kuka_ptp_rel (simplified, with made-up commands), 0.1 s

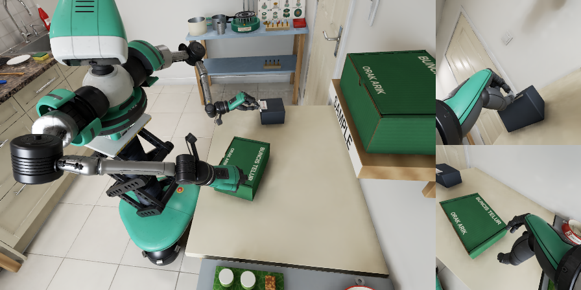R joints 130 45 -133 90 -43 33 174, 589 -140 147, -18 30 -94, 87 50 -1, 60, tips 15 9 124, 24 84 125, 6 84 126, -10 40 66, -22 39 59. L joints 66 71 -99 118 -43 -90 119, 534 361 92, 77 42 -48, -43 -22 -88, 0, tips 16 -41 124, 18 -53 124, 6 -45 63, -10 -43 56, -22 -42 51. Torso joints 192. Base. Camera 826 -578 784, -36 63 -69, 91 40 -11

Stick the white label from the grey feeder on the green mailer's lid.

R: PTP_REL {A1 -0.08, A2 -0.17, A3 0.03, A4 -0.14, A5 0.03, A6 0.01, A7 0.04}
L: PTP_REL {A1 0.49, A2 0.47, A3 0.54, A4 -0.17, A5 0.60, A6 1.08, A7 -0.18}
L: GRIP(0.3)
